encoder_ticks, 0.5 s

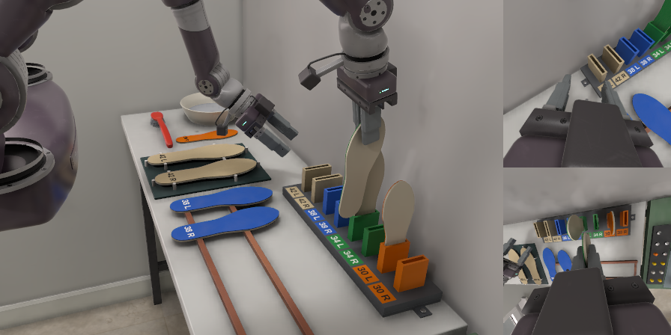R joints -1 38 17 70 13 41 -10, 606 -146 276, 24 16 -96, 5 -99 -15, 9. L joints 10 52 32 79 -54 -39 3, 607 173 124, 67 -39 -63, -63 -75 -20, 60. Torso joints 809. Base. Camera 169 -790 598, 30 84 -46, 94 -34 0
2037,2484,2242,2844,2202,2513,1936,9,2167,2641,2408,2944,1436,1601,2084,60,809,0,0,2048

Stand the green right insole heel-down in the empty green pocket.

2000,2632,2160,2676,2035,2599,2107,0,2217,2660,2411,2861,1664,1678,2025,60,809,0,0,2048
